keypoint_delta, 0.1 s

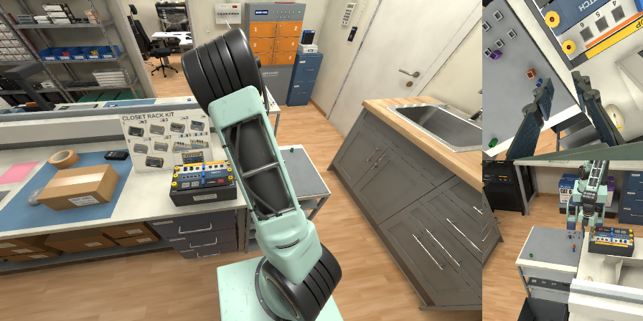R -27 526 559, 0 100 1, -99 0 16, 34. Base. Camera 676, 0 72 69, 100 0 0

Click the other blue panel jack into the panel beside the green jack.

R544523515500500517500500483 B500500500
